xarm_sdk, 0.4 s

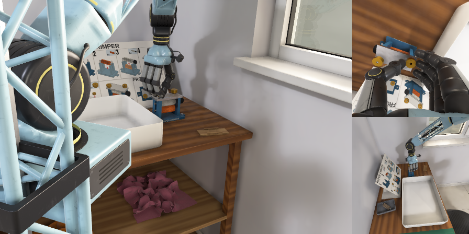R 808 87 129, -1 0 -100, -94 34 0, 24, tips 0 -23 175, 30 19 177, 0 24 178, -30 19 177. Camera -387 -409 522, 88 31 -36, 35 -94 4
arm.set_servo_cartesian([807.5, 86.6, 128.8, 179.7, -0.3, -110.1])
arm.set_gripper_position(132)
arm.move_thumb(0.0, -23.4, 174.8)
arm.move_index(30.3, 18.6, 177.1)
arm.move_middle(0.0, 23.5, 178.1)
arm.move_ring(-30.3, 18.5, 177.1)

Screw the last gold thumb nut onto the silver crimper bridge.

arm.set_servo_cartesian([807.3, 87.0, 122.4, 179.8, -0.3, -110.1])
arm.set_gripper_position(48)
arm.move_thumb(0.0, -19.6, 173.8)
arm.move_index(30.3, 18.5, 177.1)
arm.move_middle(0.0, 16.6, 176.1)
arm.move_ring(-30.3, 18.4, 177.2)
